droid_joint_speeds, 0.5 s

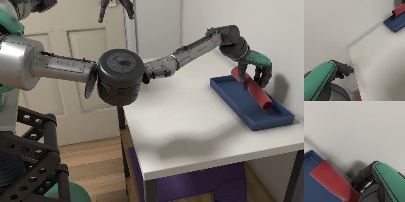R joints 85 25 -64 53 48 -53 27, 782 -198 69, 15 0 -99, 99 3 15, 24, tips 16 20 125, 21 60 126, 4 57 126, -13 53 122, -28 52 109. L joints 81 67 -43 133 70 -97 56, 451 211 218, 0 0 -100, -100 0 0, 96, tips 15 12 123, 21 -106 124, 4 -106 125, -12 -107 122, -28 -104 102. Torso joints 180. Base. Camera 229 -871 490, 27 82 -50, 94 -33 -3

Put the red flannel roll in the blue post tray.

[-0.04, -0.04, 0.01, -0.08, 0.04, -0.01, -0.05, 0.91, 0.000, 0.000, 0.000, 0.000, 0.000, 0.000, 0.000, 0.000, 0.000, 0.000, 0.000, 0.000, 0.000, 0.000, 0.000, 0.00, 0.00, 0.00, 0.00, 0.00, 0.00, 0.00, 0.00, 0.000, 0.000, 0.000, 0.000, 0.000, 0.000, 0.000, 0.000, 0.000, 0.000, 0.000, 0.000, 0.000, 0.000, 0.000, 0.000, 0.000, 0.000, 0.000]
